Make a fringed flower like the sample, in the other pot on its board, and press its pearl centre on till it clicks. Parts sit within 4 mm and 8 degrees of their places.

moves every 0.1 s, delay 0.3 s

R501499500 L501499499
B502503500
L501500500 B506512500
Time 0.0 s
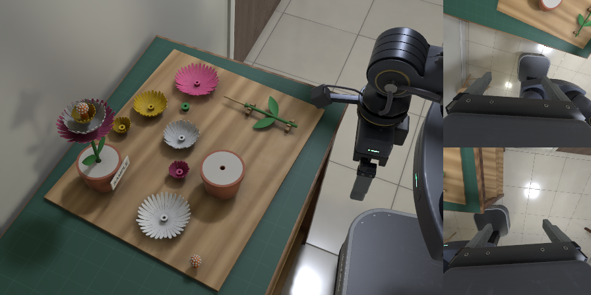C554 R585710543500600500523500597110e652632508 L557684374500600500523500597110e630631348

B512524500
R499499496 B517535501
B522544501
B526552501
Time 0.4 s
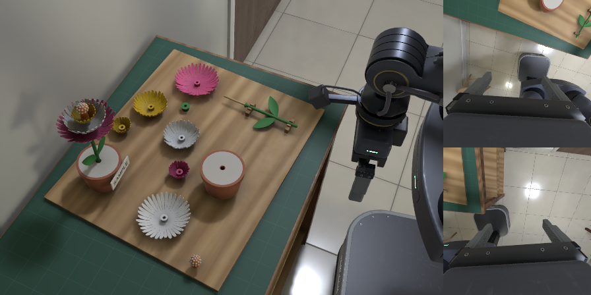C554 R582710540500600500523500597110e649632504 L554684371500600500523500597110e627631344

B529557501
B530559501
B529559501
B528556501
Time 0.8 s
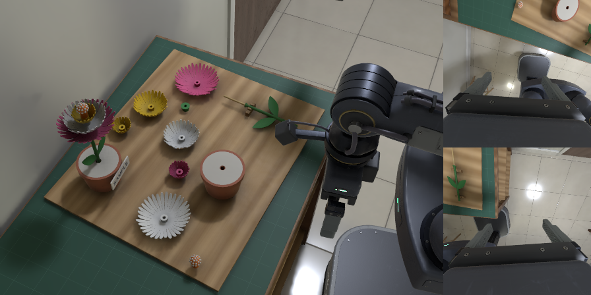C554 R569710524500600500522500597110e639632491 L541684355500600500522500597110e617631331

B525549501
B521541500
B515531500
B510520500
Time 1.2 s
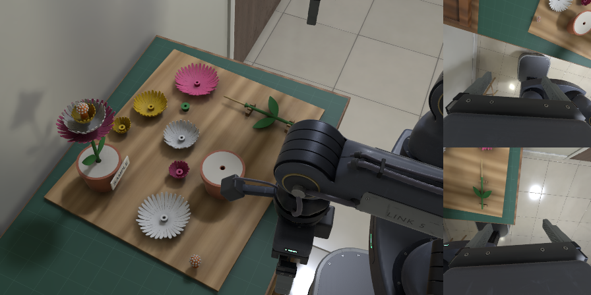C554 R551710503500600500522500598110e621632470 L524684334500600500522500598110e600631310

hold
hold
hold
hold
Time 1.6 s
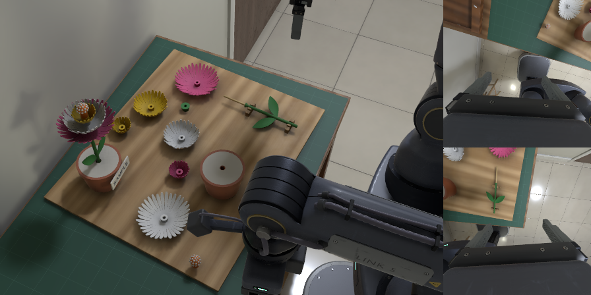C554 R543710492500600500522500598110e611632459 L516684324500600500522500598110e590631298

hold
R495510495499502496500
R489522492497504492500
R483533489495505488500
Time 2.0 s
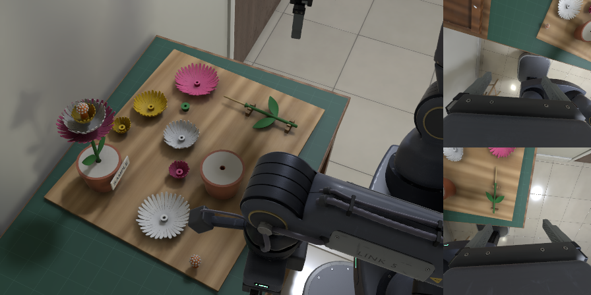C554 R544710493500600500522500598110e611632458 L516684324500600500522500598110e590631298

R480538487494506486460
R481538487495506486460
R483534488496505488460
R487527490496504491500
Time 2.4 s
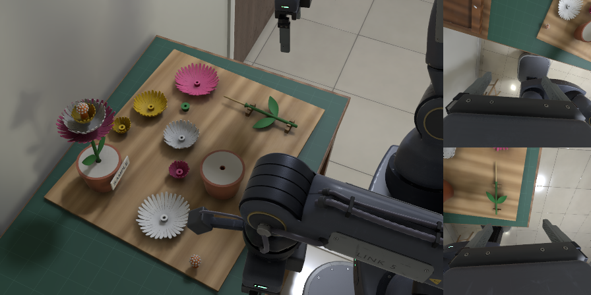C554 R538720490513599494528502596110e601635463 L516684324500600500522500598110e590631298

R490520492497503493460
R492517493498503493460
R489520492497504492460
R485527490496505490460
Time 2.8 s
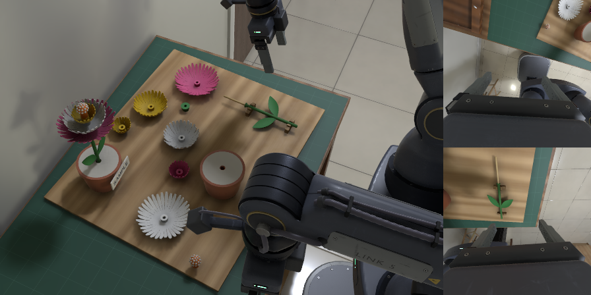C554 R531734485529595487535502594079e580644469 L516684324500600500522500598110e590631298

R482533488495505488500
R481536487495505487500
R481534487495505488500
R485528489496505490500
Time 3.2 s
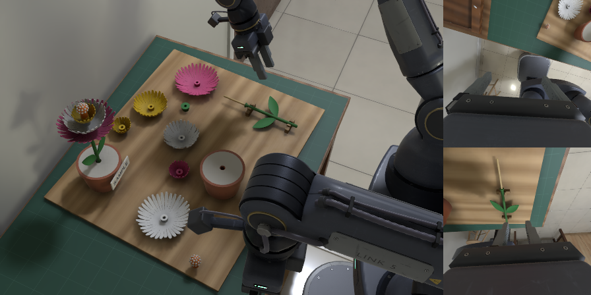C554 R526743482540590481540502591028e570652470 L516684324500600500522500598110e590631298

R489520492497504492500
R495510496
hold
hold
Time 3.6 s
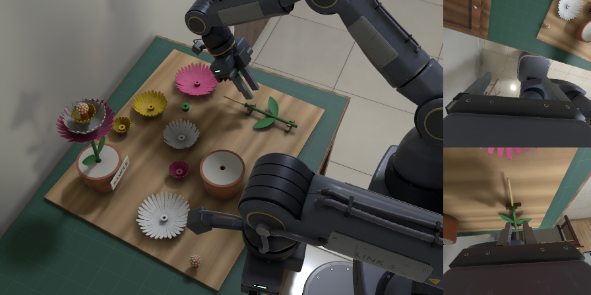C554 R519756477553580472547500588024e554669471 L516684324500600500522500598110e590631298

hold
hold
hold
hold
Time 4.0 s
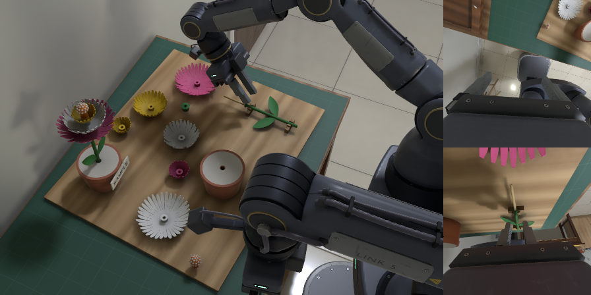C554 R518758476554579471548500588024e551674471 L516684324500600500522500598110e590631298

hold
R506506497
R511514493
R514518492
R512516493
R511514495
R509511496
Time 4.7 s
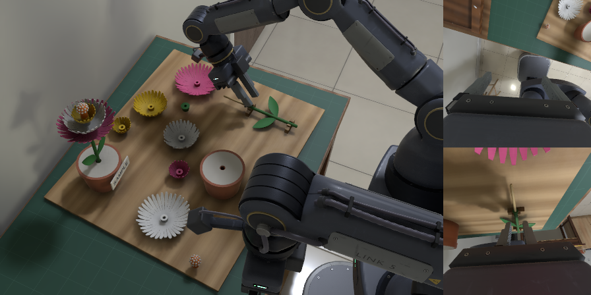C554 R520762475554579471548500588024e552673472 L516684324500600500522500598110e590631298

R506506497
hold
hold
R500499500500500500483
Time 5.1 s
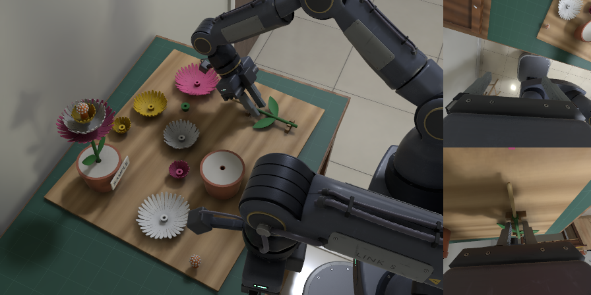C554 R524767473554579471548500588024e552673472 L516684324500600500522500598110e590631298

hold
hold
hold
hold
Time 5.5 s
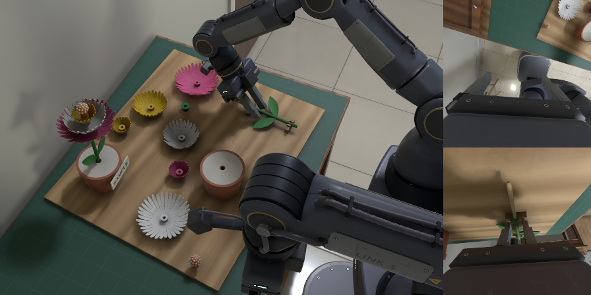C554 R524768472554579471548500588024e552673472 L516684324500600500522500598110e590631298

hold
R501499500500500500497
hold
hold
R500486499500499501500
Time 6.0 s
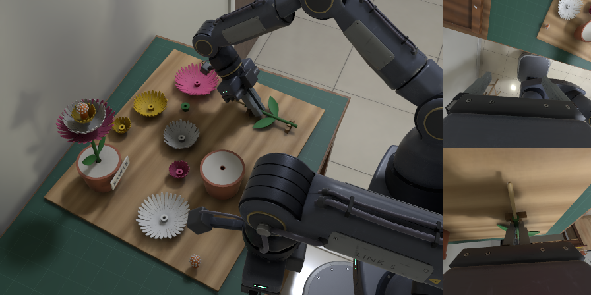C554 R524768472554579471548500588007e552673472 L516684324500600500522500598110e590631298

R500473498500498502500
R499469495499496505500
R497474492497494508500
R495478489496492511500
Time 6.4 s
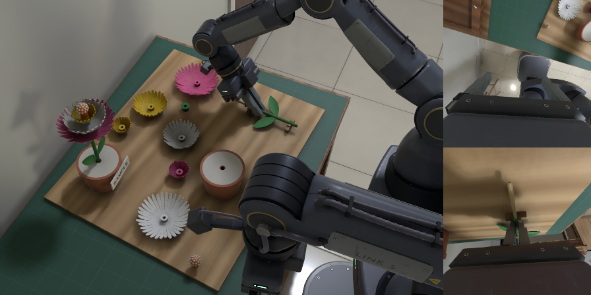C554 R524766473554579471547500588007e553672472 L516684324500600500522500598110e590631298

R494479487496490513500
R494479486496489515500
R494479485496489515500
R493480485495489515500
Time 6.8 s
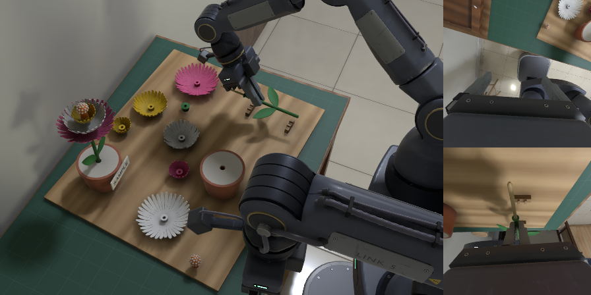C554 R523755470548583472540508591007e558663470 L516684324500600500522500598110e590631298

R492481484495489515500
R492481482495489515500
R492481480496489515500
R491482479496489516500
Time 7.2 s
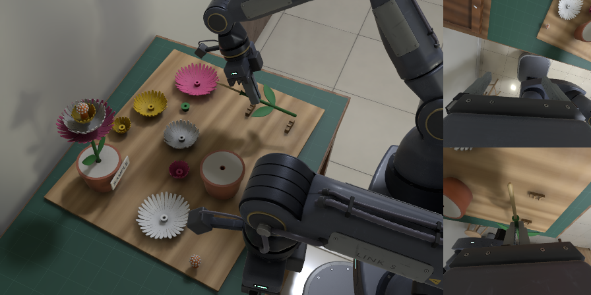C554 R520747464534590473522520595007e567653469 L516684324500600500522500598110e590631298

R491484478496489516500
R491485477495489515500
R490486476495489514500
R489486475495489515500
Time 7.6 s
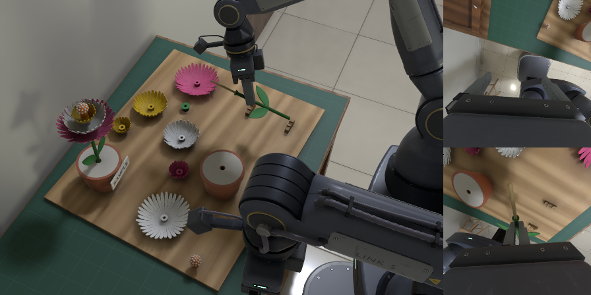C554 R516739456518594472501529596006e575647468 L516684324500600500522500598110e590631298

R489486474496489516500
R491488474496489515500
R491488474495489515500
R491489477495489515500
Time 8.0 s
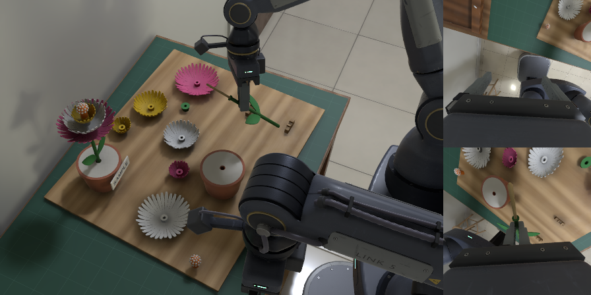C554 R512733446502594467479533592006e581643467 L516684324500600500522500598110e590631298

R491490479495489516500
R492492480495489515500
R493493481495489515500
R493494482496489516500
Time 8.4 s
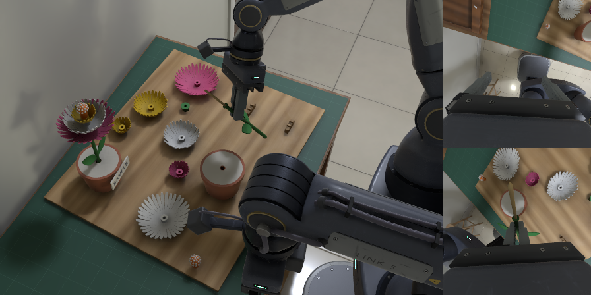C554 R507729436488591460458532585006e585641467 L516684324500600500522500598110e590631298

R494495484496489516500
R495495486495489515500
R496497488495488515500
R496499489495488515500e501514519
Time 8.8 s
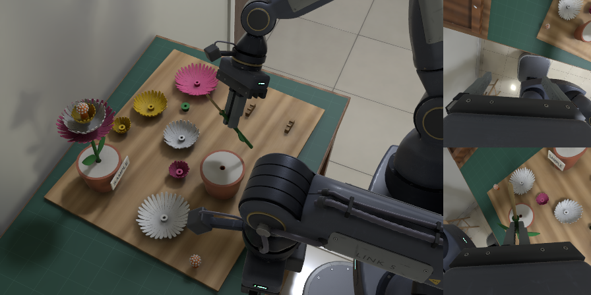C554 R504726427474583450437524573006e588642470 L516684324500600500522500598110e590631298

R497500490495489515500e500516521
R497499492496490514500
R498499493496490514500
R499500494497492511500
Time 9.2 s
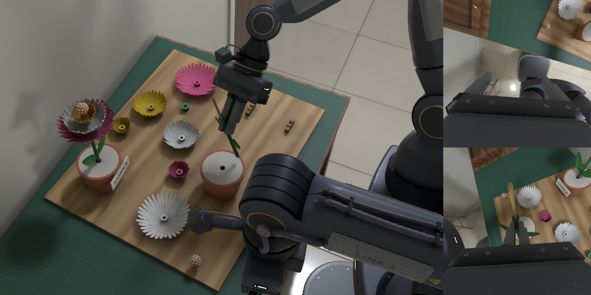C554 R502725422467573440421514560006e588647477 L516684324500600500522500598110e590631298

R500500496497494508500
R500500497
hold
hold
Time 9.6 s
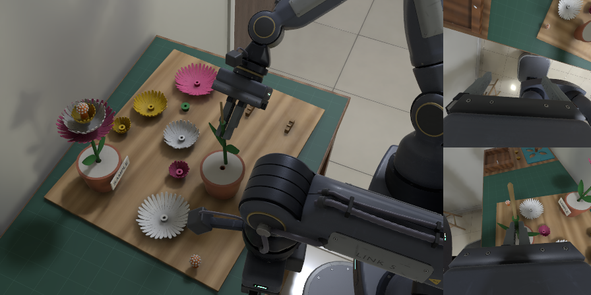C554 R500725419463563432413502549006e588653484 L516684324500600500522500598110e590631298

R501499500
hold
R500503500
R500508499501500501500
R501512499
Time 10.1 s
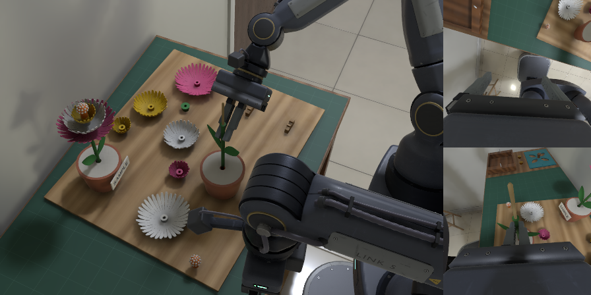C554 R500725419463562431412500547006e588654484 L516684324500600500522500598110e590631298

R501513499
R501516500
R501524500
R500526499
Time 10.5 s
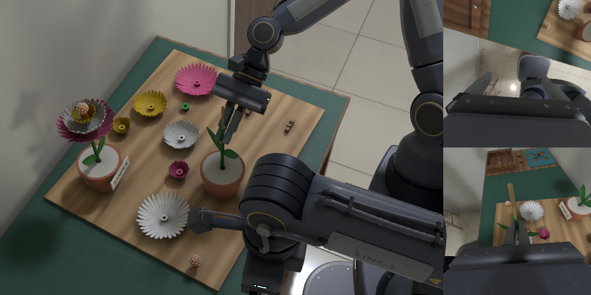C554 R500728418462562431412499547007e586656485 L516684324500600500522500598110e590630298

R501516499501499500518
R502508500
R501503500500500500500
hold
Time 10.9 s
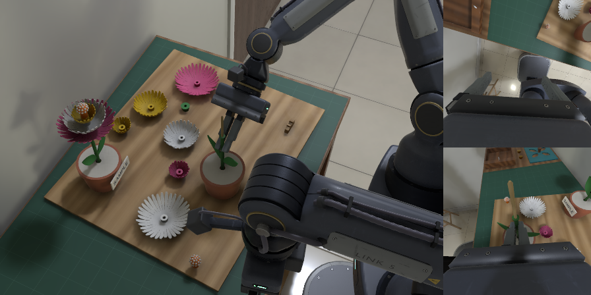C554 R500736418463562431412500547006e583660487 L516684324500600500522500598110e590631298

hold
hold
hold
R501499500
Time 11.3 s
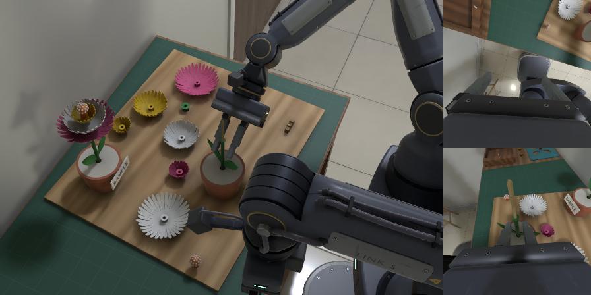C554 R500738418463562431412500547024e582661488 L516684324500600500522500598110e590631298

hold
R504495505
R508487513
R509484523502500499500
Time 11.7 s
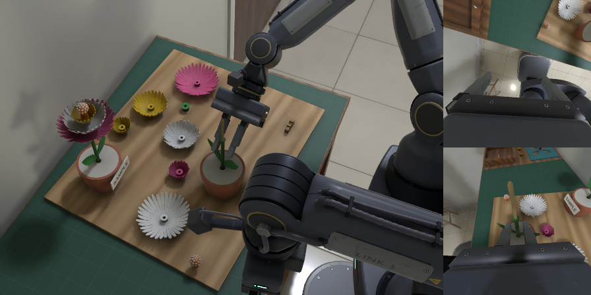C554 R500738418463562431412499547024e582661488 L516684324500600500522500598110e590631298

R506487531505500497500
R500497538509500495513
R492507544512500494500
R485515546513500493500
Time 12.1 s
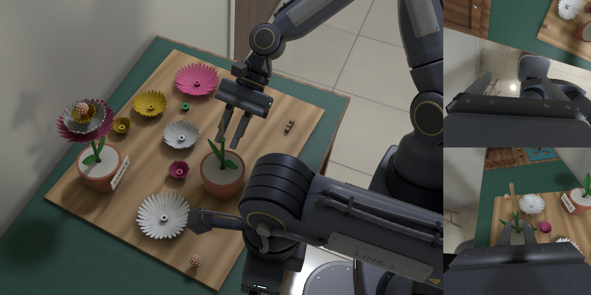C554 R502734425463564432412499547024e589657487 L516684324500600500522500598110e590631298

R480521545513500493500
R478525544513500493500
R478525543512500493500
R477526543513501493500
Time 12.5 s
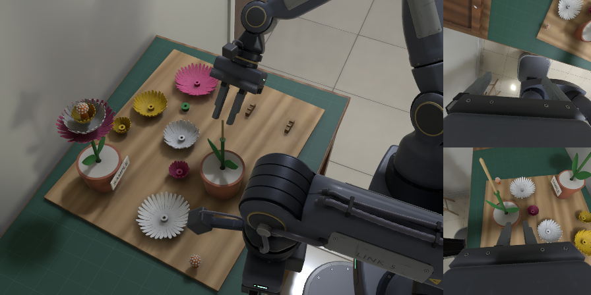C554 R499736441469575442412499547028e586655485 L516684324500600500522500598110e590631298

R476526542513501493500
R477525540513500494500
R478525539513500494500
R481522533512500494500
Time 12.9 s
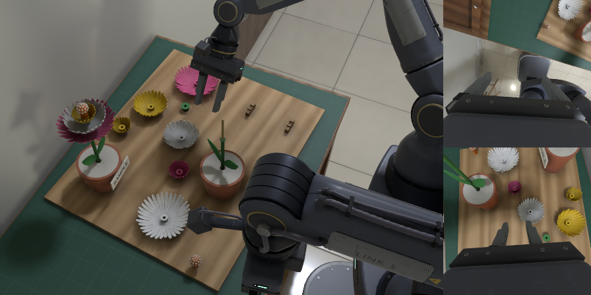C554 R488748461478588458412500547037e570664483 L516684324500600500522500598110e590631298

R485517524509500495500
R491510514506500498500
R497504506
hold
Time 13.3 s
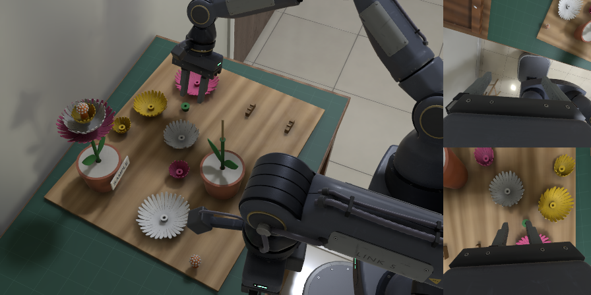C554 R479758476487596474412501547037e558674480 L516684324500600500522500598110e590631298

R501499500
hold
R500505499
R498515496
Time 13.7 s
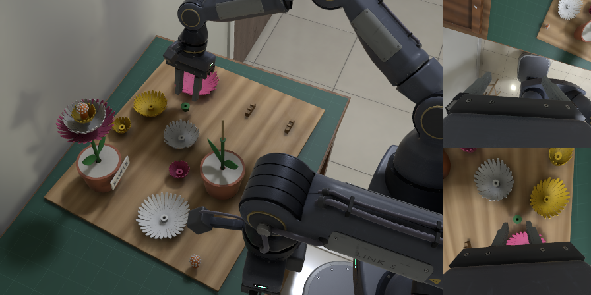C554 R478760479488597477412500547037e557675479 L516684324500600500522500598110e590631298

R497521495
R498519495
R499512496
hold
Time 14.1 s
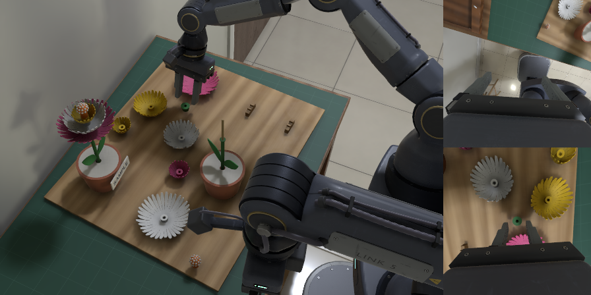C554 R477764478488597477412500547037e556677479 L516684324500600500522500598110e590631298

R500501499500500500500
hold
R501499500500500500482
hold
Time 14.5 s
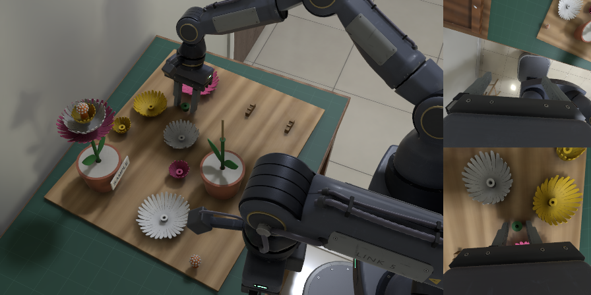C554 R476769477488597477412500547037e554680479 L516684324500600500522500598110e590631298

hold
hold
hold
hold
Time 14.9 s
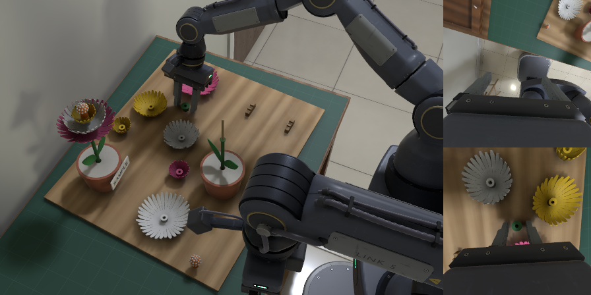C554 R476769477488597477412500547037e554680479 L516684324500600500522500598110e590631298

hold
hold
R501499499500500500497
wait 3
R501484499
R502468496500501500500
R506456488500502500500
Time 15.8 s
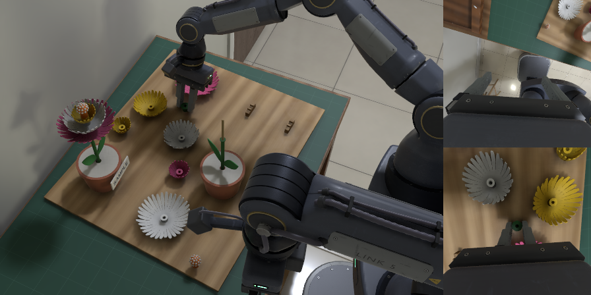C554 R476769477488597477412500547022e554680479 L516684324500600500522500598110e590631298

R510453479500503500500
R512451473500504500500
R513452471500504500500
R514454470500504500500
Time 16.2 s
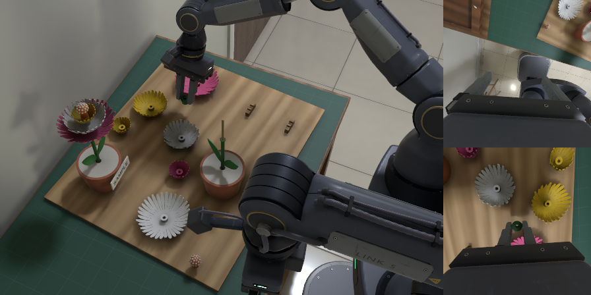C554 R477758475488597477412500548022e557673478 L516684324500600500522500598110e590631298

R515455467500504500500
R516456464500504500500
R516457462499504499500
R516459462499504499500
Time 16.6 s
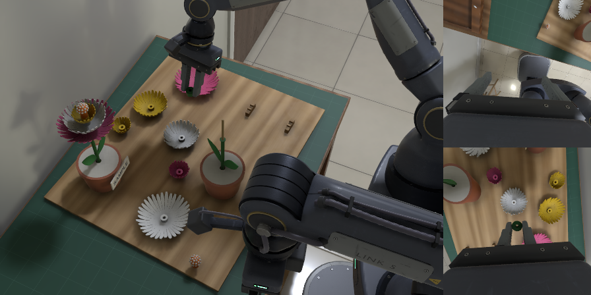C554 R482739464486597479415499553022e565658472 L516684324500600500522500598110e590631298

R516461461500504500500
R517464460500504500500
R518466457500505500500
R519475455500506500500
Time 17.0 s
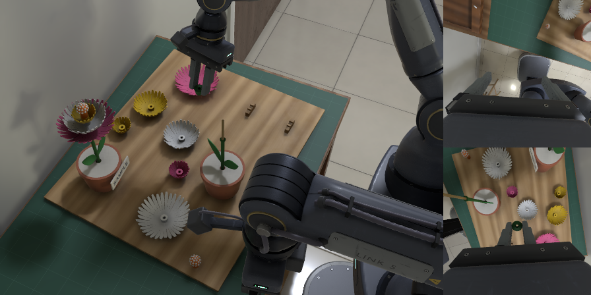C554 R489719447485597479419500559022e575644464 L516684324500600500522500598110e590631298

R519485456500506500500
R517493462499505500500
R512498474499503500500
R507500486
